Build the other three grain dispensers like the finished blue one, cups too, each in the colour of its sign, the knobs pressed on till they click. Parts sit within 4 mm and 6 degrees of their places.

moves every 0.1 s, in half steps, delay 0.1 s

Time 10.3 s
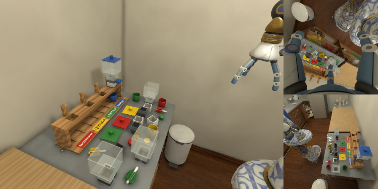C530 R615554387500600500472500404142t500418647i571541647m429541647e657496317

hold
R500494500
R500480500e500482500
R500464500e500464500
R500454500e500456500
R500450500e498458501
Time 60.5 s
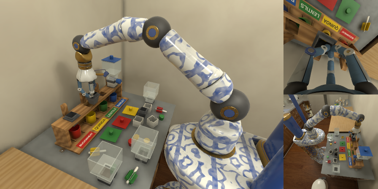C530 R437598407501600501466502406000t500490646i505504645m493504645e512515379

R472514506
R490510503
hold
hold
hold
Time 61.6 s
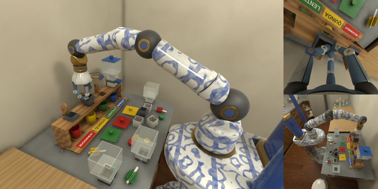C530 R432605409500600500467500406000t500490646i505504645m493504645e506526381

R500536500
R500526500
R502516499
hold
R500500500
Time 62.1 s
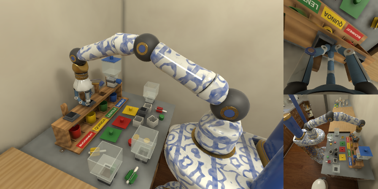C530 R432613409500600500467500406000t500490646i505504645m493504645e505528382

hold
R500500500
Rt500511494i488492492m512493492
R500498500t500504499i496497498m504497498
Rt500499500i501500500m499500500
R500498500t500499500i501501500m499501500
R500498500t500499499i501501499m499501499
Rt500498499i502501499m498501499
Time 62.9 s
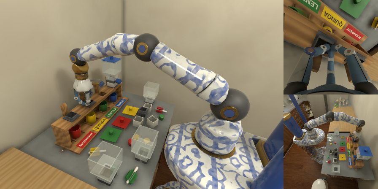C530 R432613409500600500467500406004t500488647i506505646m492505646e505528382

R500498500t500497499i503501500m497501500
R500488500t500497500i503501500m498501500
R503476500i505502501m498501501
R512470503m498501501
R525472506i504501501m498501501
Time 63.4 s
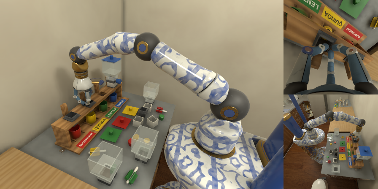C530 R432610409500600500467500406011t500485646i510507645m489507645e506527382

R551488514m498501501
R576506523
R591518526
R598526525
R599530527499502498500
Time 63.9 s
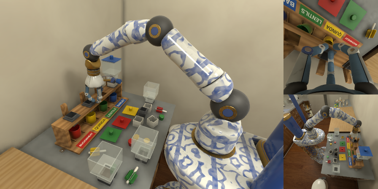C530 R448609413500600500467500406015t500484647i513508646m487508646e516513384

R599532527m499500500
R596532527
R596530527
R598530528500500500500
R598532528
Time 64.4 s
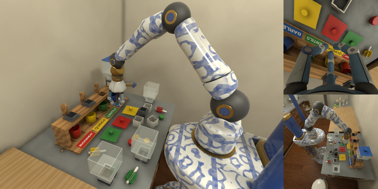C530 R475618421500600500466500406015t500484647i513508646m486508646e529503388

R596532529
R593530529
R584526526
R571524523e521500517
R548518516
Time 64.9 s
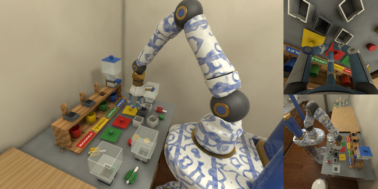C530 R501627428499600500466500406016t500484647i513508646m486508646e540500395

R527510509
R514504505
hold
hold
hold
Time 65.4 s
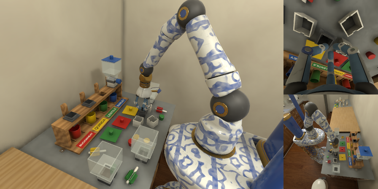C530 R509629431500600500466500406016t500484647i513508646m486508646e542500397

R500508500500502500500
R500516500
R497524500
R500526500t500503500i498499500m502499500
R500520500t500505500i496498500m504498500
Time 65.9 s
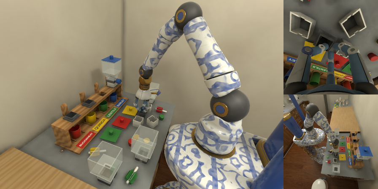C530 R509634431500600500465500406015t500484647i513508646m486508646e541503398

R500512500t500505500
Rt500505500i496498500m504498500
Rt500503500i496498500m504498500
R501502502t500499500i501500500m504497500
Rt500499499m504497500
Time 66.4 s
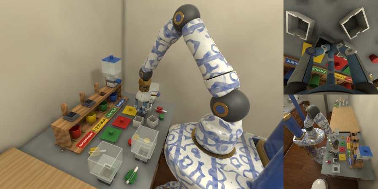C530 R508636431500600500465500406006t500490647i509506647m491506647e540504399

Rm504497500
Rt500505498i496497498m502498498
Rt500512495i488493494m508494494
R502500499t500516492i483490489m514491489
R500490500t500516491i484490489m516489488
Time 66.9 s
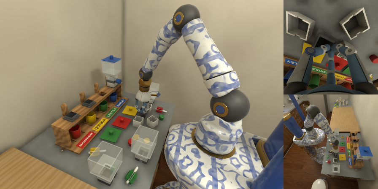C530 R509636431500600500465500406001t500490646i507505645m495505646e540504400

R497478500t500515492i484490489
R484464502m515489489
R464452505
R438446508
R419446510
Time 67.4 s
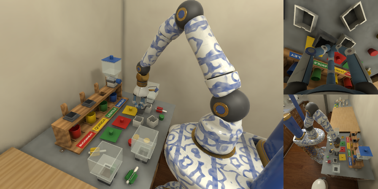C530 R503627432500600500465500406000t500491646i506505645m495504645e541501396

R409446510
R406446509502500499500
R408446508
R409446507
R409448507503500500500
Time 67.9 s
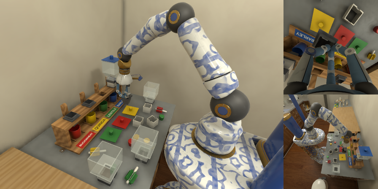C530 R478611434501600500465501406000t500491646i506505645m495504645e533504393

R406450507
R405454508
R403460512
R410476511
R425492510503500500500m514488489
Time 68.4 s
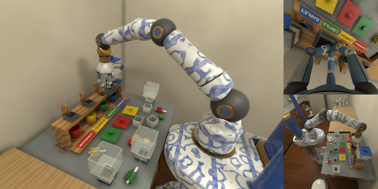C530 R452599437501600501465502406000t500491646i506505645m495504645e520516393

R449506509
R474514505
R490508503
R497502502
hold
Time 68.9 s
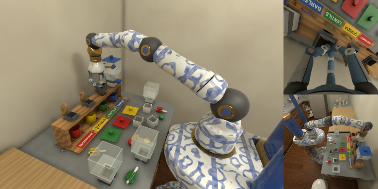C530 R442600438501600502465503406000t500491646i506505645m495504645e510533394

hold
R500510503500498503500
R498522501500494503500
R498532501
R498538501
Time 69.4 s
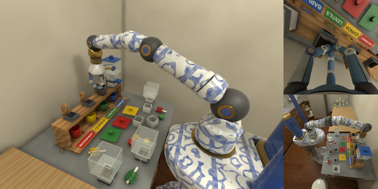C530 R442604439500600502467502405000t500491646i506504645m495504645e511533395

R500540500
R500536500
R500526500
R500518500
hold
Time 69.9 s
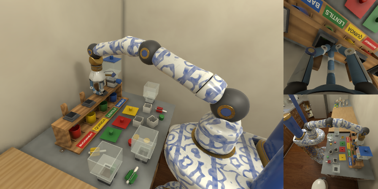C530 R441613439500600502467502405000t500491646i506504645m495504645e510536396

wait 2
Rt500508496i492495495m507494495
R500500500t500499500i499500500m501500500
Ri501500500m499500500
Rt500499500i501500500m499500500
Rt500499500i502501500m498501500
R500498500t500498500m497501500
R500490500t500496499i502501499m495502500
R502478499
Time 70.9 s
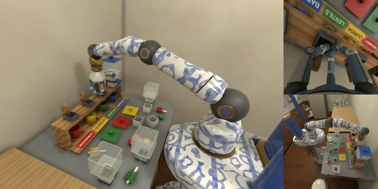C530 R442613439500600502467502405006t500487647i508506645m493506646e510536396

R510468500t500498500i502501500m497502500
R524468502i503501502m497501501
R551484504i503501502
R576502507i503501501
R590516509
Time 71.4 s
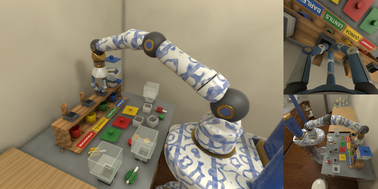C530 R447607439500600502467502405014t500484647i512508646m488508646e515526395

R596526509499498498500m499500500
R599534510
R597538511497498500500e540466507
R595538512e537474509
R595540512499498498500
